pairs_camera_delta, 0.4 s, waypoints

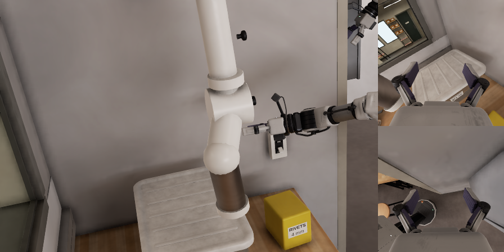R 686 -363 2068, -53 79 31, -2 -38 93, 96. L 188 16 1607, -94 16 30, 30 -7 95, 96. Camera 2202, -14 -89 -44

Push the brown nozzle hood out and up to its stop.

R: position x=+0 y=+0 z=+0 rotation rx=+0.0 ry=+0.0 rz=+0.1 | L: position x=-17 y=+51 z=-53 rotation rx=+4.2 ry=-25.1 rz=-10.4
